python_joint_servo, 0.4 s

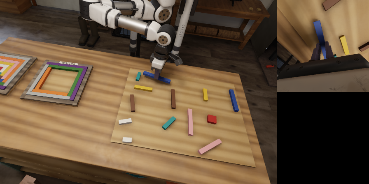R joints 63 98 -83 140 -80 88 1, 545 43 53, 1 0 -100, 97 -23 1, 16. Torso joints 577. Base. Camera 1125 13 641, -61 -6 -79, -17 98 6
arm.servo_j([1.105, 1.712, -1.454, 2.450, -1.398, 1.530, 0.011])
arm.gripper.move(0.016)
torso.move(0.577)
base.move(0.000, 0.000, 0.000)

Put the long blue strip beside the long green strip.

arm.servo_j([1.360, 1.687, -1.367, 2.404, -1.338, 1.605, -0.333])
arm.gripper.move(0.009)
